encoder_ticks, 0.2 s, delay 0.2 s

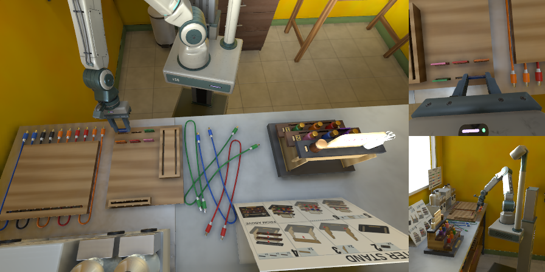R joints 69 36 46 122 -33 20 -19, 492 -200 61, 34 9 -94, 28 -96 1, 39. Torso joints 501. Base. Camera 740 194 740, -39 -8 -92, -21 98 1
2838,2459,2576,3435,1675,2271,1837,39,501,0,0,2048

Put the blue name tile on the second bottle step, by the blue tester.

2713,2364,2569,3524,1672,2220,1999,0,502,0,0,2048
